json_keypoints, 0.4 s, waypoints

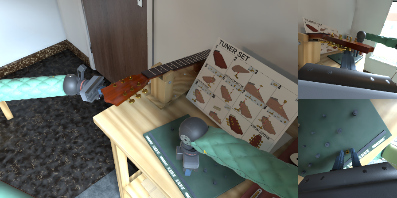R 589 -174 851, -1 0 -100, -91 -40 1, 21. L 699 186 973, 6 -98 17, -100 -6 0, 0. Base. Camera 73 -295 1719, 62 33 -71, 46 -89 -1
{"right": {"points": [589.5, -173.7, 970.5, 607.7, -165.6, 850.4, 569.8, -182.3, 850.7]}, "left": {"points": [692.1, 303.7, 952.3, 688.7, 185.2, 973.0, 708.7, 186.3, 973.0]}, "base": [0.0, 0.0, 0.000]}

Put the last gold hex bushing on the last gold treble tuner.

{"right": {"points": [587.9, -174.3, 971.3, 597.3, -170.0, 851.3, 578.6, -178.3, 851.3]}, "left": {"points": [692.1, 303.1, 953.9, 688.7, 184.8, 976.0, 708.7, 186.0, 976.0]}, "base": [0.0, -0.1, 0.000]}
